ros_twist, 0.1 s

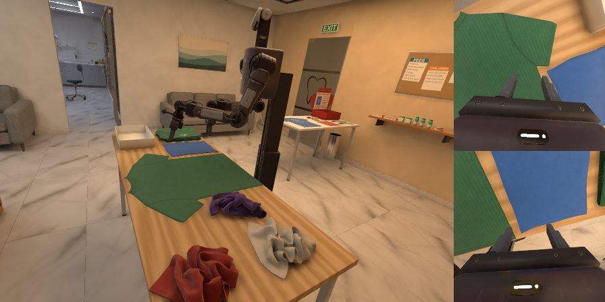R 312 -185 943, 0 -1 -100, 20 -98 1, 70. L 552 62 972, 28 -2 -96, -7 -100 0, 50. Base. Camera 363 1385 1423, -12 -92 -36, -99 9 11

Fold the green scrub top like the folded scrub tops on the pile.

right_twist: {linear: {x: -0.151, y: 0.107, z: 0.026}, angular: {x: 0.07, y: -0.02, z: 0.31}}
right_gripper: {position: 0.050}
left_twist: {linear: {x: 0.189, y: -0.086, z: -0.003}, angular: {x: -0.03, y: -0.43, z: -0.13}}
left_gripper: {position: 0.050}
cmd_vel: {linear: {x: 0.000, y: 0.000}, angular: {z: 0.00}}
